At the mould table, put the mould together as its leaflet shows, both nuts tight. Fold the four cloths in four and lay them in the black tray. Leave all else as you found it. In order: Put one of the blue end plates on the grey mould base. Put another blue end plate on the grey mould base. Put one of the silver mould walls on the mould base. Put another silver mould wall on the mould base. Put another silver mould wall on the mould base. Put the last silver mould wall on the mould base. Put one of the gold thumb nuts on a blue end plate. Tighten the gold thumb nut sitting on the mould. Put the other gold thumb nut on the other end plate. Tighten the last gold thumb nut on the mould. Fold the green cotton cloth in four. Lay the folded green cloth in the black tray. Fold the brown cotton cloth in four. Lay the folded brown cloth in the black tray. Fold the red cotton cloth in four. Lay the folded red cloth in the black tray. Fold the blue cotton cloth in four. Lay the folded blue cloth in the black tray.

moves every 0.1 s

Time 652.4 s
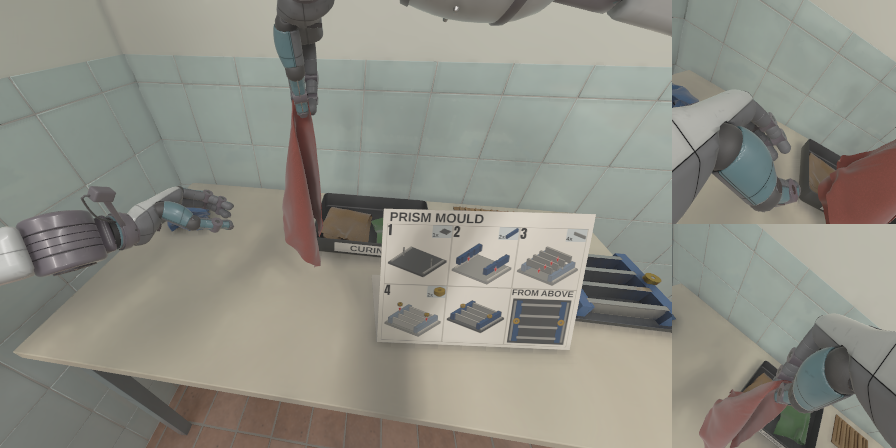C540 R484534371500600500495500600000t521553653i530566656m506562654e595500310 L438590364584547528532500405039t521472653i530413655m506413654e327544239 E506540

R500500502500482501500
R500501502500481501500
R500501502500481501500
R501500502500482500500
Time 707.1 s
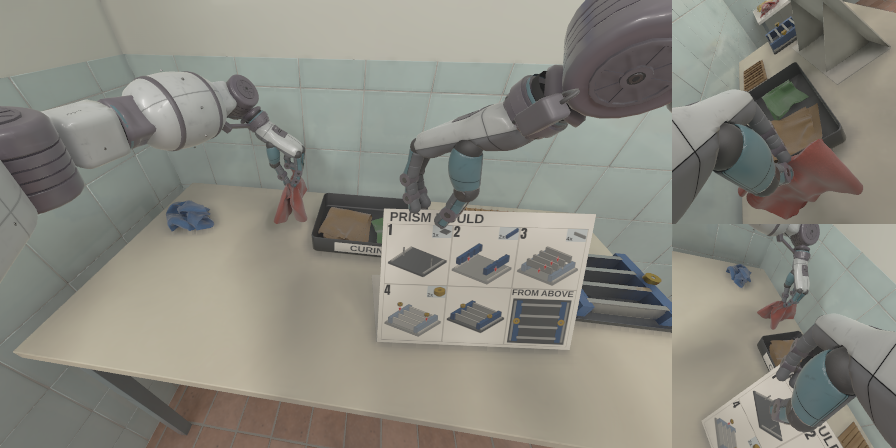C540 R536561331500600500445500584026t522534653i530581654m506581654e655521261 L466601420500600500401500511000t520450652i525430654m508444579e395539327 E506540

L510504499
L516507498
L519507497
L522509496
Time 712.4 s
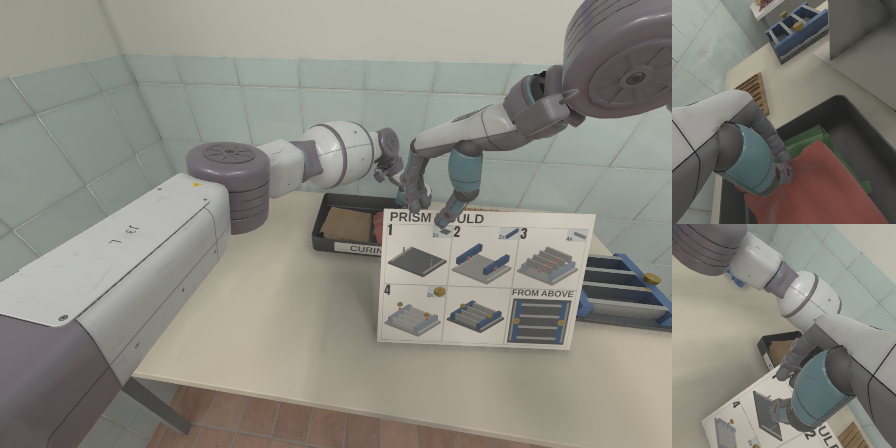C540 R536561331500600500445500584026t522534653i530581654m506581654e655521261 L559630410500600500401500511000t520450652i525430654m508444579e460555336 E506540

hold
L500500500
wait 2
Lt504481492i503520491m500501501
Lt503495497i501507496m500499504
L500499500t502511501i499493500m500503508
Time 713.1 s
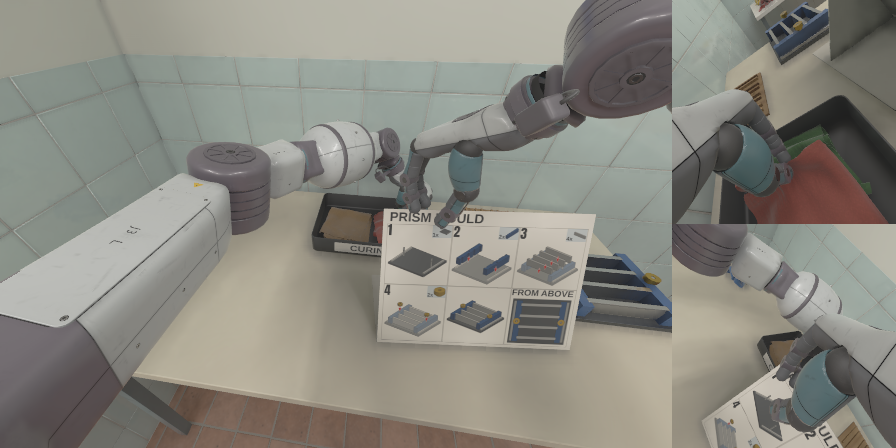C540 R536561331500600500445500584026t522534653i530581654m506581654e655521261 L559630410500600500401500511000t520450652i524429654m509444580e460555336 E506540

Lt501517502i498487501m500501507
Lt501519502i498485502
Lt500510501i499492501m500500503
Lm500500503
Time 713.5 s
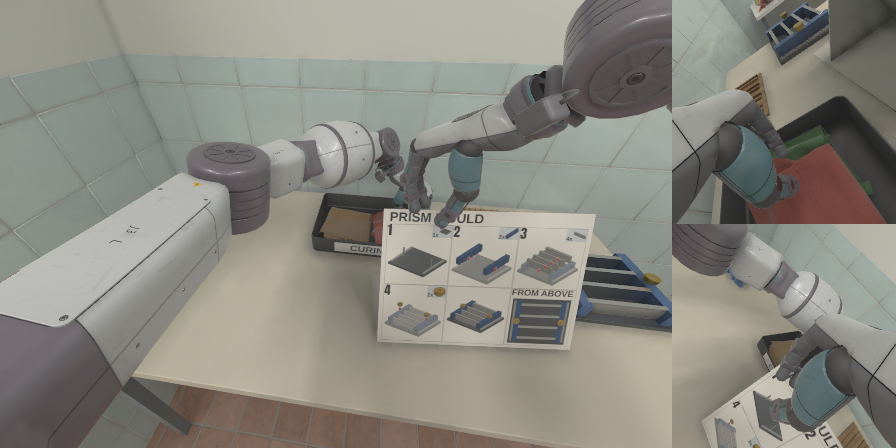C540 R536561331500600500445500584026t522534653i530581654m506581654e655521261 L559630410500600500401500511017t522468653i523416655m509446587e460555336 E506540

Lt500499500
Lm500500503
Lm500500503
L500499500
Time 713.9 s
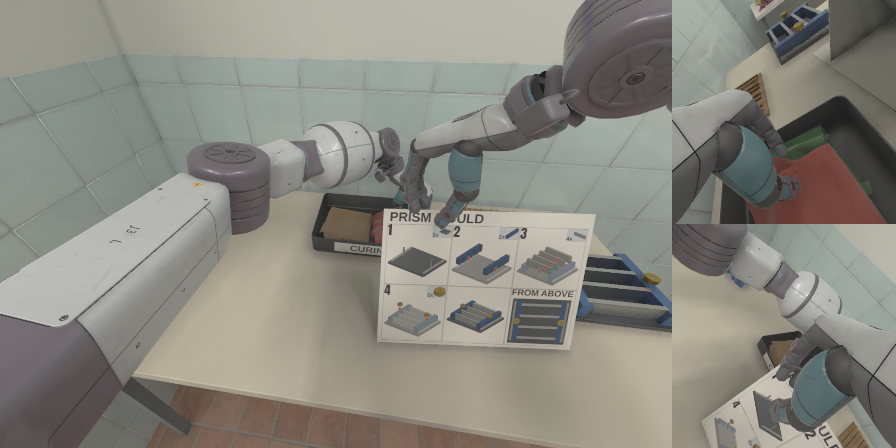C540 R536561331500600500445500584026t522534653i530581654m506581654e655521261 L559630410500600500401500511016t522467653i523416655m509446592e460555336 E506540

Lm500500502
hold
L500499500
hold
hold
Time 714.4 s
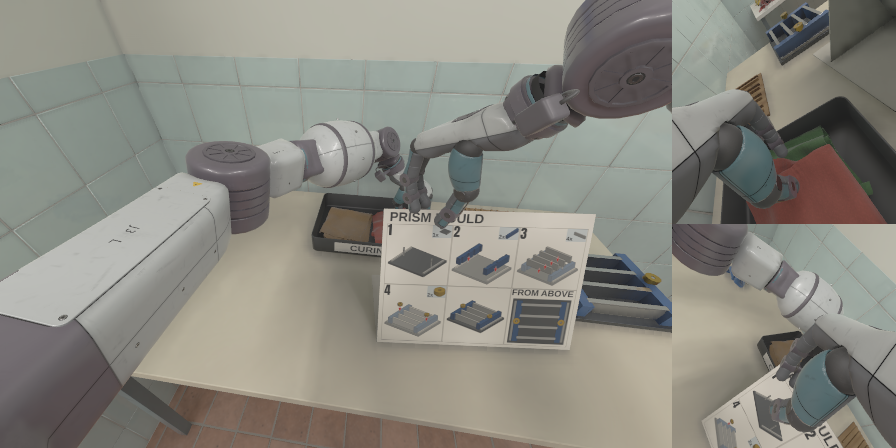C540 R536561331500600500445500584026t522534653i530581654m506581654e655521261 L559629410500600500401500511016t522467653i523416655m509446593e460555336 E506540

hold
L500494500
L499488500
L497481500
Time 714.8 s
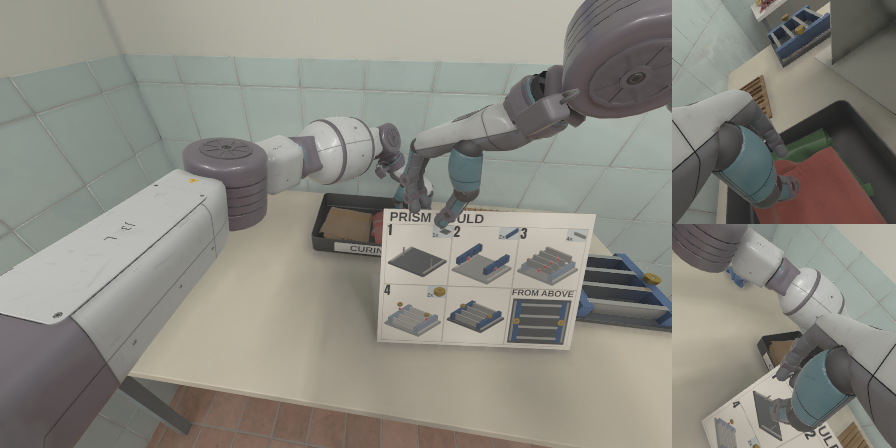C540 R536561331500600500445500584026t522534653i530581654m506581654e655521261 L558626410500600500401500511016t522467653i523416655m509446593e459553336 E506540

L494479500e491486502
L490477499e486483503
L485476500e481483503
L481477499e477486503
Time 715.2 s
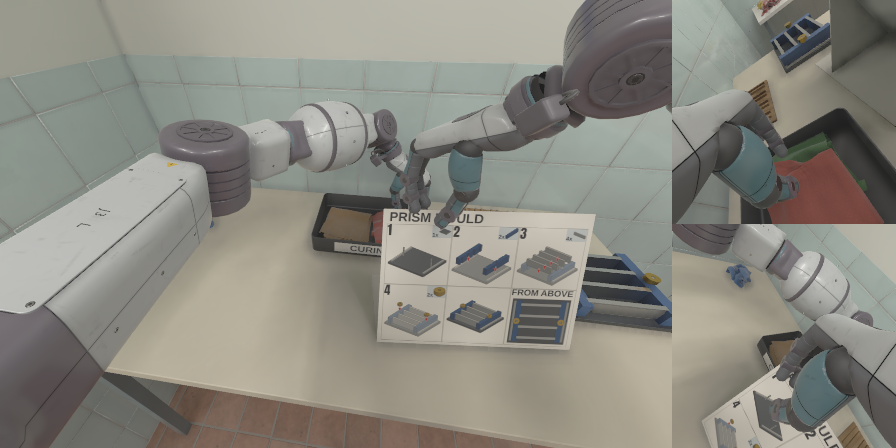C540 R536561331500600500445500584026t522534653i530581654m506581654e655521261 L554617410500600501401500511016t522467653i523416655m509446593e453547337 E506540

L481477499e478486502
L482478500e480487501
L483481500e483489500
L486483499e485491500
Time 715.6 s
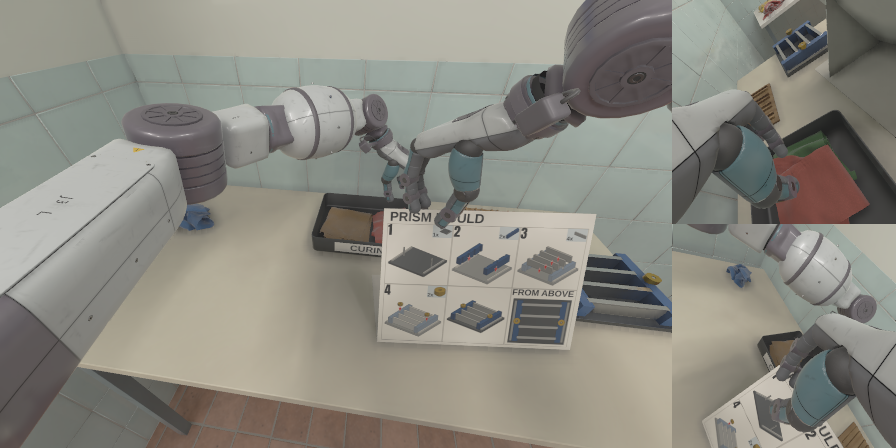C540 R536561331500600500445500584026t522534653i530581654m506581654e655521261 L547608410500600501401500511016t522467653i523416655m509446593e445542338 E506540

L488485500e488491500
L491490499e492494500
L492492500
L496494500
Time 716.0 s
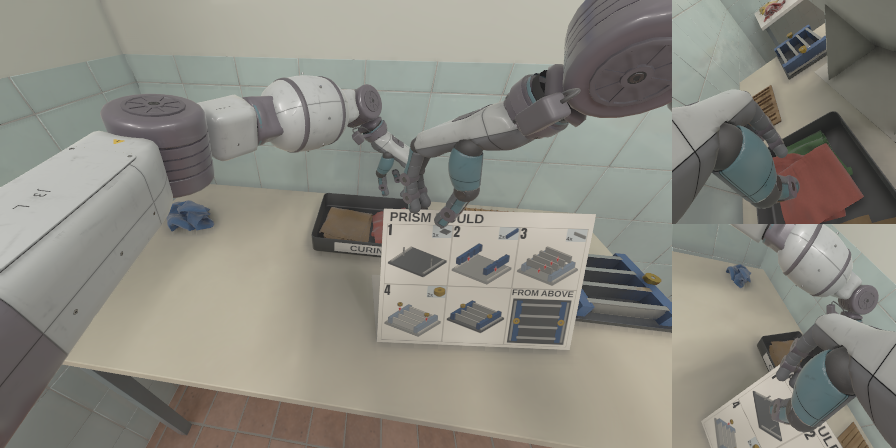C540 R536561331500600500445500584026t522534653i530581654m506581654e655521261 L543604410500600501401500511016t522467653i523416655m509446593e440539337 E506540

hold
hold
hold
L500500500
Lt500505501i500494502m500499505
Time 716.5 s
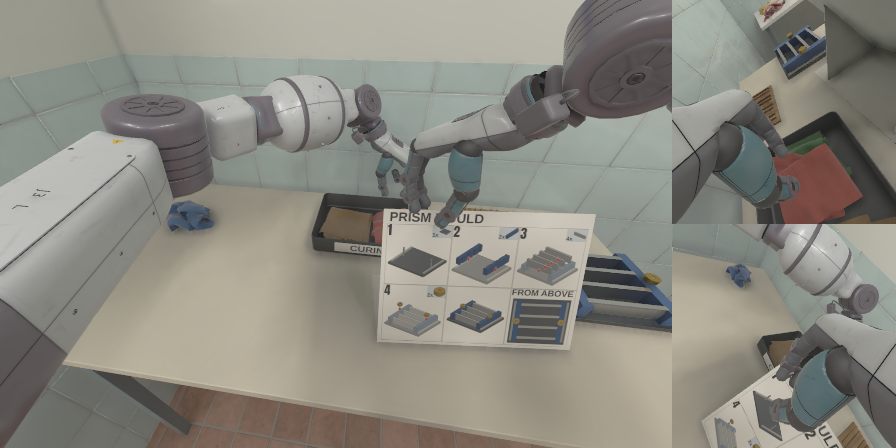C540 R536561331500600500445500584026t522534653i530581654m506581654e655521261 L543604410500600500401500511016t522467653i523416655m509446593e440539337 E506540

Lt499519502i500483502m499497523
Lt500531502i501466501m497473550
Lt500539498i506464498m495434554
Lt501529496m498436536
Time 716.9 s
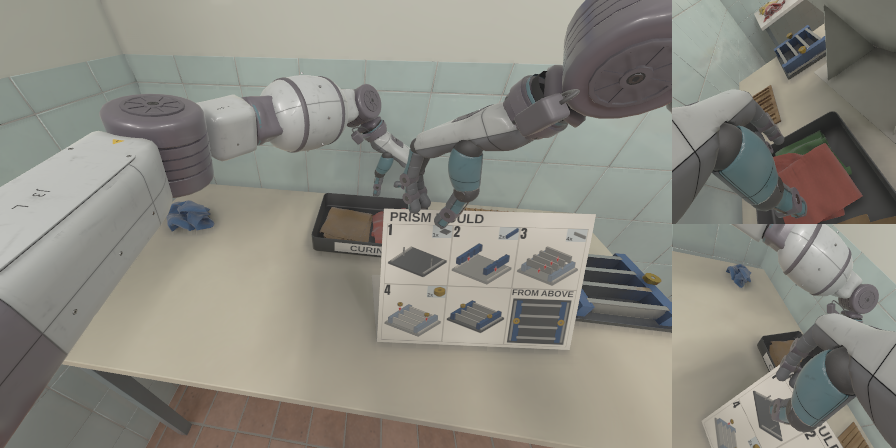C540 R536561331500600500445500584026t522534653i530581654m506581654e655521261 L543604410500600500401500511075t521497656i524383657m506421644e440539337 E506540

Lt500517496i506487497m500456511
Lm502479500
Li501497499m501489499
hold
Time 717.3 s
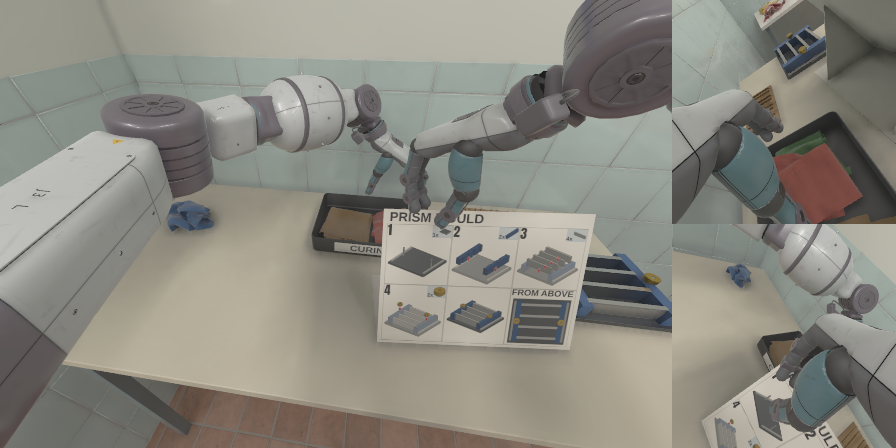C540 R536561331500600500445500584026t522534653i530581654m506581654e655521261 L543604410500600500401500511119t521513652i530371654m506372655e440539337 E506540

hold
L489499499500497499500t500493501i500502500m500503500
L477499498500493498500t500490501i500505501m500507500
L462498497500488497500t500487501i500508501m500510500e448492494
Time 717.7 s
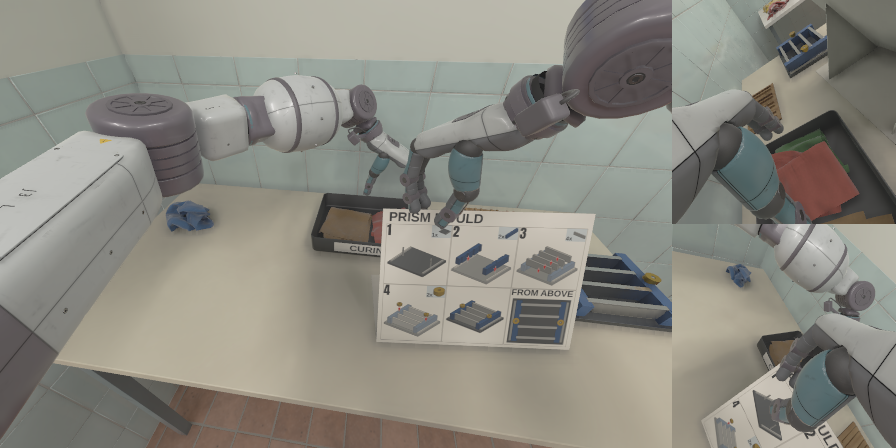C540 R536561331500600500445500584026t522534653i530581654m506581654e655521260 L539604409501600501400501507114t521508653i530373654m506373654e433538337 E506540

L455498496501486496500t500489500i500509500m500511500e440490490
L449497496501484496500t500489500i500510500m500511500e435488485
L447498495501483496500t500489500i500510500m500511500e435489481
L446498494501483495500t500489500i500510500m500511500e437488478
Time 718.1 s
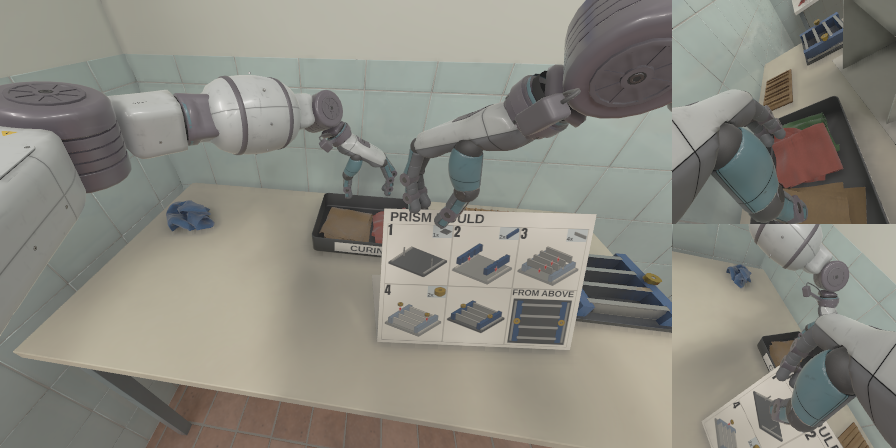C540 R536561331500600500445500584026t522534653i530581654m506581654e656521260 L521603408505600503401506485087t521494653i530385654m506387654e409534332 E506540

L446498494501483495500t500489500i500511500m500511500e440488475
L445497495501483495500t500489500i500511500m500511500e445488474
L446498495500482496500t500489500i500511500m500511500e450486472
L446498495500482496500t500491500i500511500m500511500e454485471
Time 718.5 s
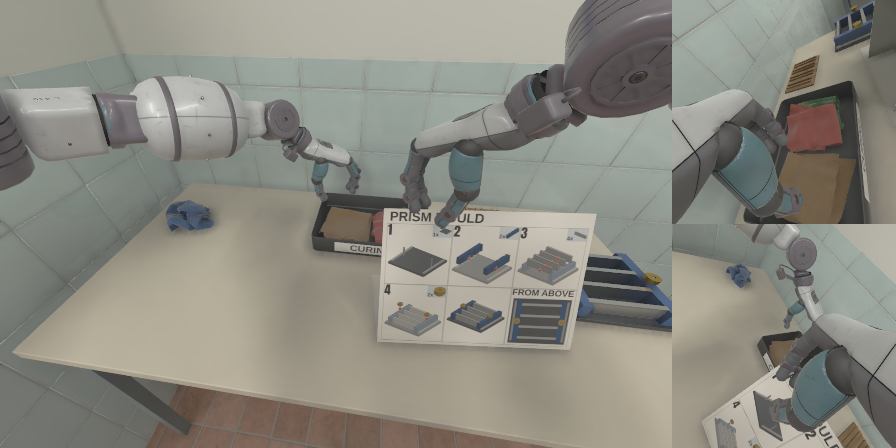C540 R536561331500600500445500584026t522534653i530581654m506581654e656521260 L499602406511599506408512462060t521480653i530399655m506401654e386528321 E506540

L447497495501483496500t500492500i500511500m500511500e457486470
L449500495502483496500t500492500i500511500m500511500e461486470
L453501495502482497500t500492500i500511500m500504500e468481472
L459502496503482498500t500498500i500505500m500504500e472485474
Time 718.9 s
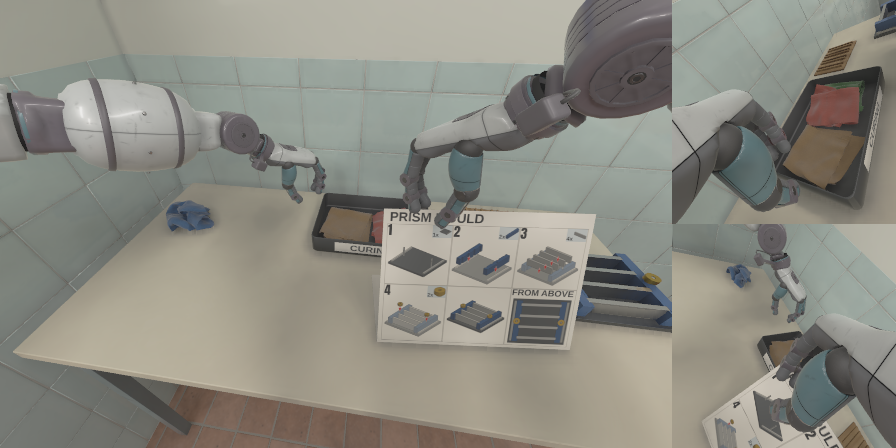C540 R536561331500600500445500584026t522534653i530581654m506581654e656521260 L479602405514598512421519441037t521470653i530413655m506414654e371522309 E506540

L463506496504482498500t500498500i500504500m500503500e476492477
L467506497505482498500m500501500e475503478
Re500498500 L468505497505482498500t500501500i500501500m499500500e472521477
L467506497505481499500t500501500e471534476
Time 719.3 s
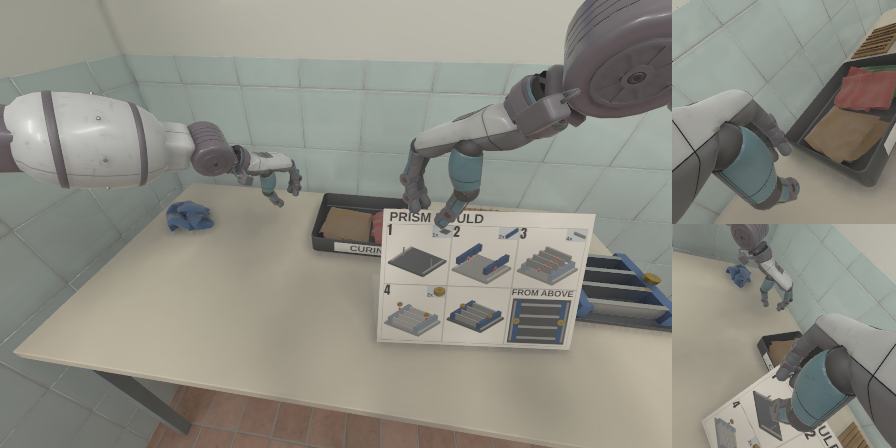C540 R536561331500600500445500584026t522534653i530581654m506581654e655521261 L465604404513597521439525425033t521469653i530417655m506415654e360523300 E506540

L465507497505481499500t500494499i500504499m500502500e473534476
Re501499500 L465505498505481498500t500499500i501500500m500501500e477528477
L466505498505481498500t500498500i500501500e481524479
L466503499506481498500i500498500m500501500e484519480
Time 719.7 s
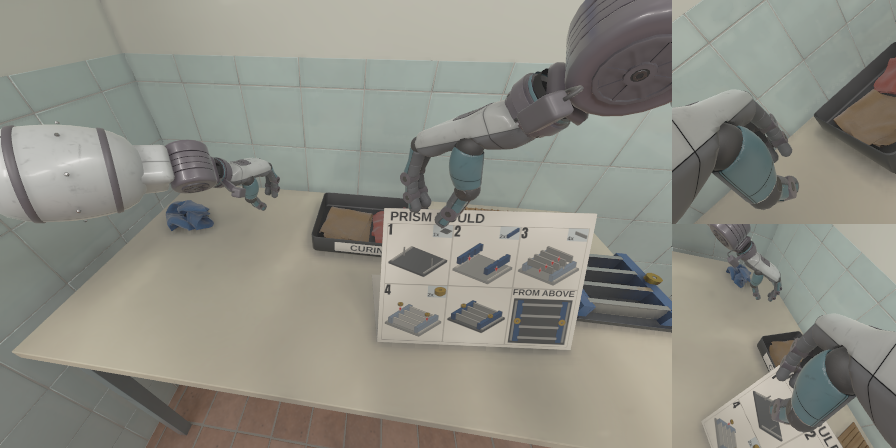C540 R536560331500600501445499584026t522534653i530581654m506581654e656520260 L450605403510595530462532413030t521467653i530418654m505416654e350534290 E506540

L466509496505481499500i500499500
L466506498506481499500
L466508498505481499500
L467507498505481499500
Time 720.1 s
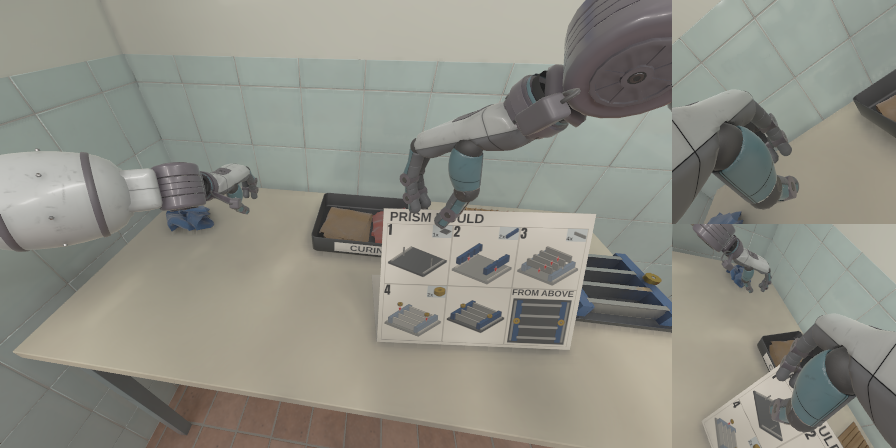C540 R536561331500600500445500584026t522534653i530581654m506581654e655521260 L436608403503592539486539409030t521467653i530417654m506417654e345542284 E506540

L467506498505481499500e495507492
L468508498505481499500
L469510499505481500500
L472514502506481501500
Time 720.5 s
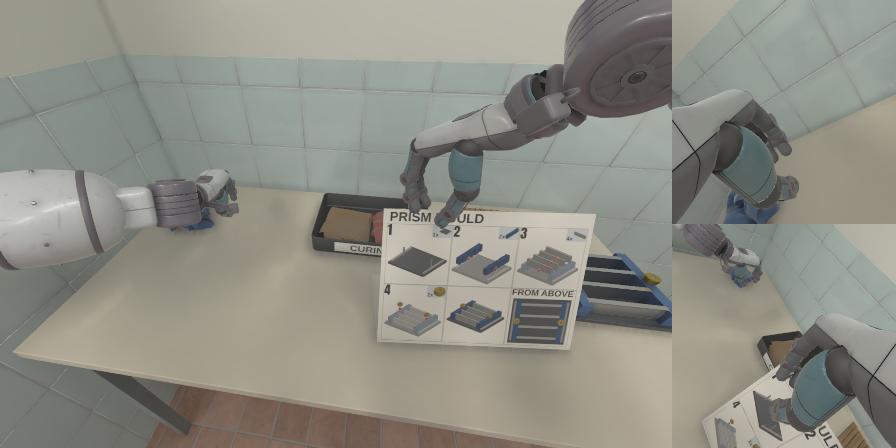C540 R536561331500600500445500584026t522534653i530581654m506581654e655521261 L423610402494589545511545411030t521467653i530417654m506417654e343545281 E506540

L475515504506481503500
L478518506506482504500
L479518506507482505500e514512519
L480519506507481505500e516511522
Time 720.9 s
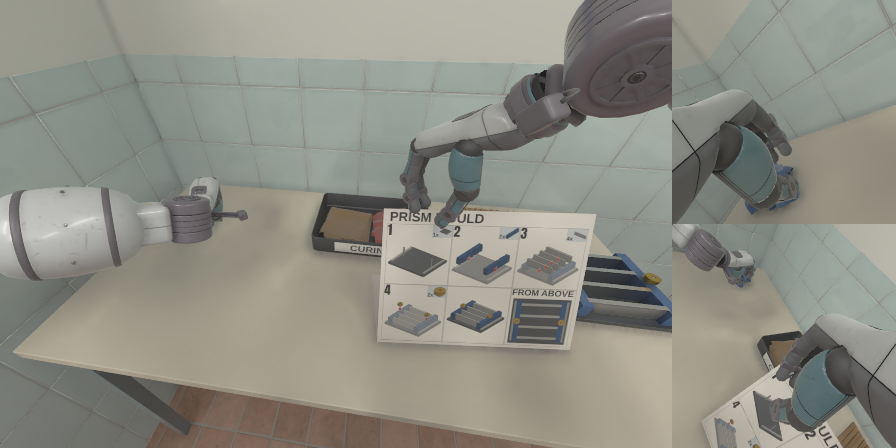C540 R536561331500600500445500584026t522534653i530581654m506581654e655520260 L413616404480584550530554421030t521467653i530417654m506417654e346550285 E506540

L479517507507481505500e518512523
L479519507506481505500e519515523
L479518507506482505500e520514523
L479520508506483505500e520517521
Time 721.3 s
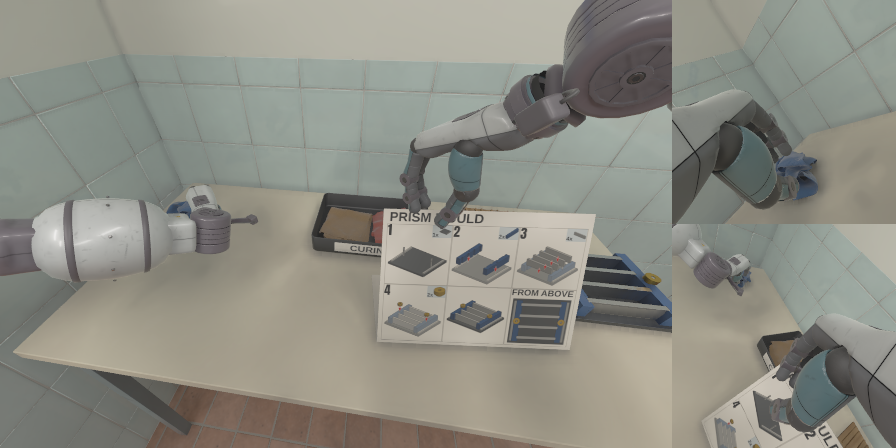C540 R536561331500600500445500584026t522534653i530581654m506581654e655520260 L403622407463578551546563437030t521467653i530417654m506417654e353555293 E506540

L480520510505484505500e521517521
L482522511504485504500e521517520
L484522512503487504500e521515519
L486520511502490504500
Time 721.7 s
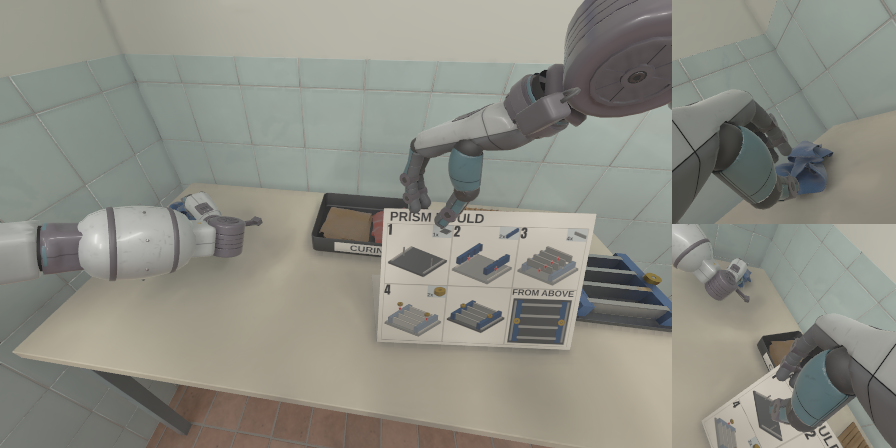C540 R536561331500600500445500584026t522534653i530581654m506581654e655520260 L395629411450573547554569451030t521467653i530417654m506417654e360561300 E506540

L489515510501493503500
L494510505500496502500
hold
L500500500
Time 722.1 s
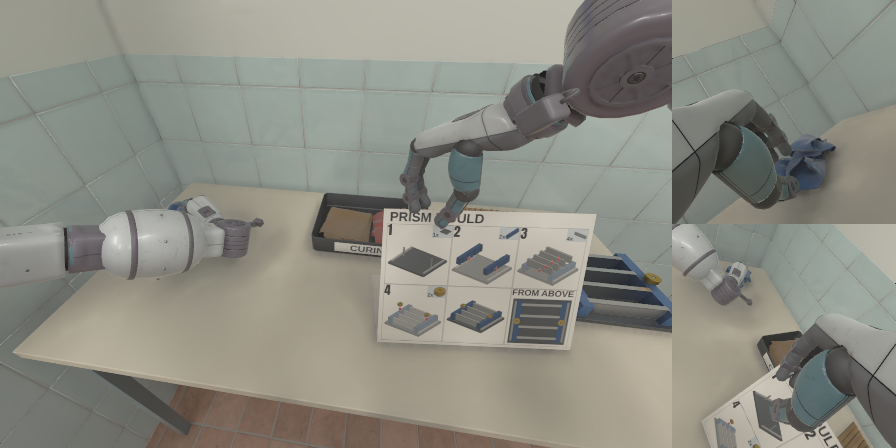C540 R536561331500600500445500584026t522534653i530581654m506581654e655520260 L392633414445570545555571456030t521467653i530417654m506417654e364565303 E506540

hold
hold
L498502502
L497503505
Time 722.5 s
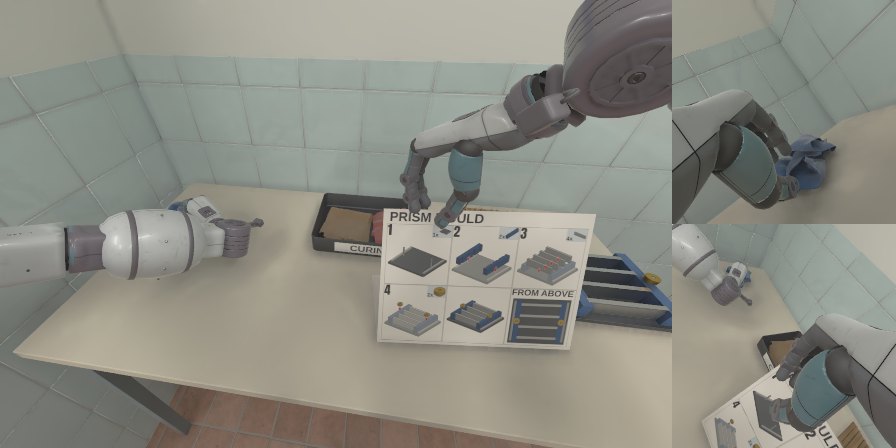C540 R536561331500600500445500584026t522534653i530581654m506581654e655521260 L391634414445570544555571456030t521467653i530417654m506417654e364565303 E506540

L495504507
L494505509
L492505510
L491505510
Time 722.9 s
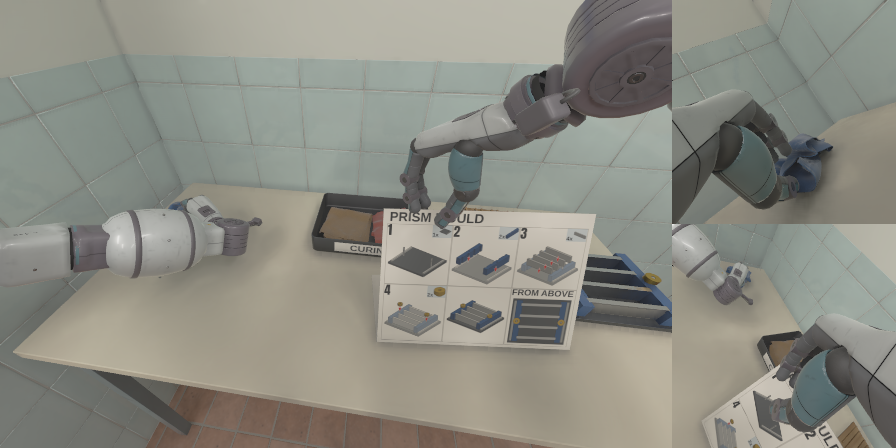C540 R536561331500600500445500584026t522534653i530581654m506581654e655520260 L389635418445571544555571456030t521467653i530417654m506417654e366566304 E506540

L489503509
L489502509
L488500507e500497501
L489501505
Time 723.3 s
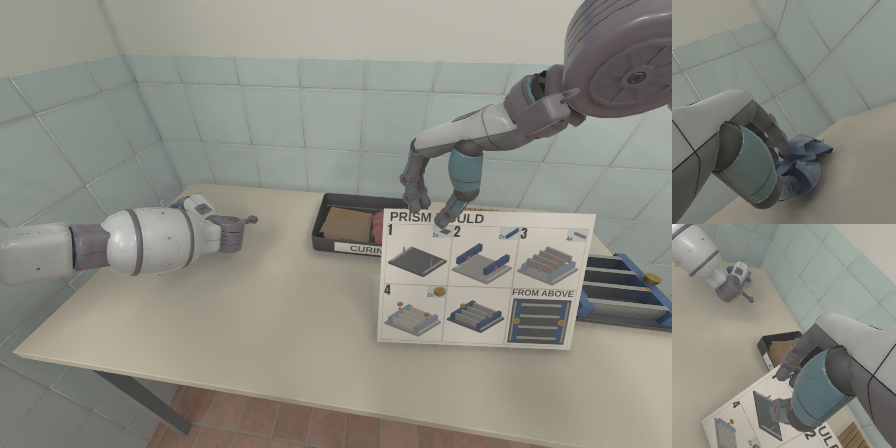C540 R536561331500600500445500584026t522534653i530581654m506581654e655520260 L385636421445571544555571456030t521467653i530417654m506417654e366566304 E506540

L490500503
L491500502
L492500501
L494500501
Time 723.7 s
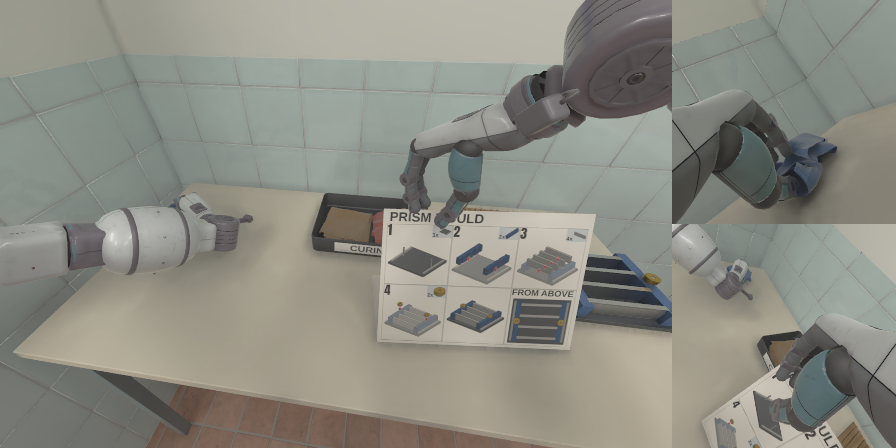C540 R536561331500600500445500584026t522534653i530581654m506581654e655521260 L381636422445570544555571456030t521467653i530417654m506417654e365566304 E506540

hold
hold
hold
hold
L498500499t500497500i500502500m500503500
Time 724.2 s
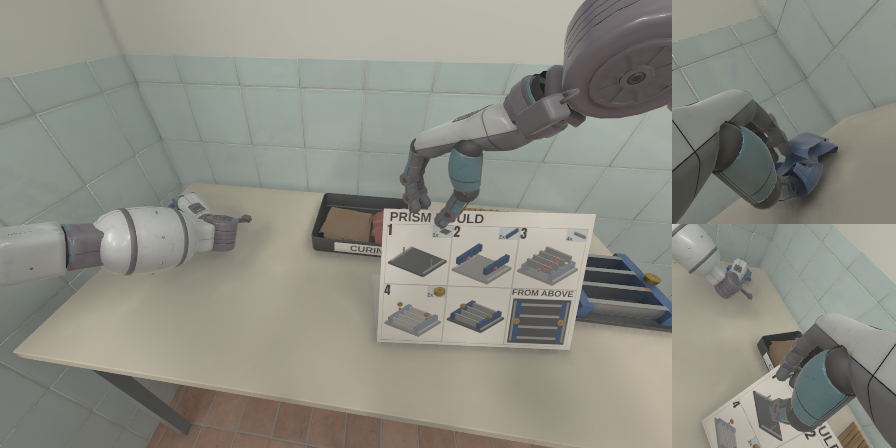C540 R536561331500600500445500584026t522534653i530581654m506581654e655521260 L380636422445570544555571456030t521467653i530417654m506417654e365565303 E506540

L496500498t500496500i500504500m500505500
L495500497t500496500
L495500497t500499500i499500500m501500500
L495500498t501491498i500505499m500502499
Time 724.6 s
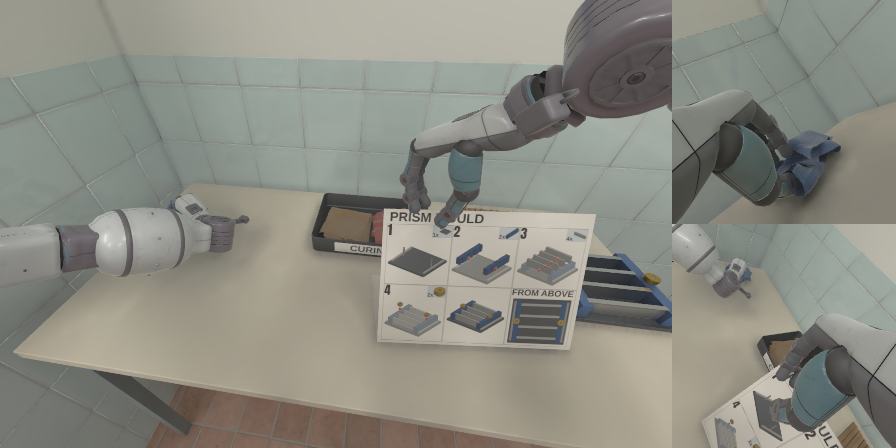C540 R536561331500600500445500584026t522534653i530581654m506581654e655521260 L378636421445570544555571456022t522463653i530420654m506421654e363565302 E506540

L495500498t499500500i500501500m500501500
Lt500498500m500501500
Lt500493499i500504499m500503500
Lt501486496i500509497m500505498
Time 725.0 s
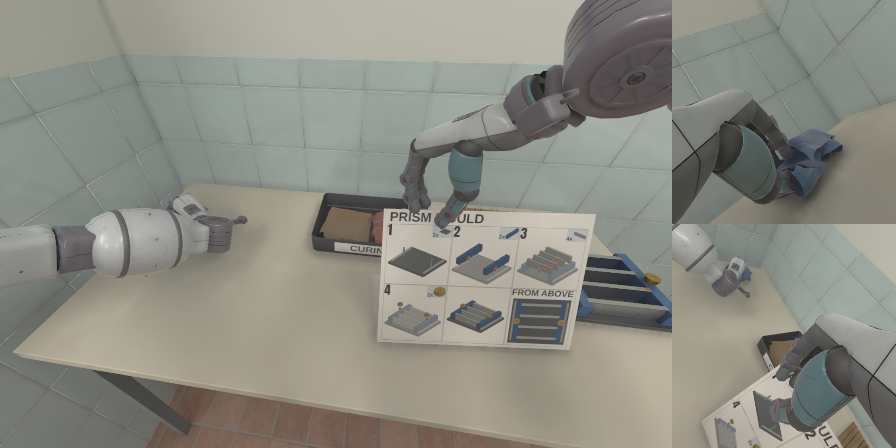C540 R536561331500600500445500584026t522534653i530581654m506581654e655521260 L377636421445570544555571456013t522457652i530424654m506423654e363565301 E506540

Lt501489497i500507498m500504499
Lt500497499i500502500
Lt500504502i500498502m500500501
Lt499506502i500497501m500499501
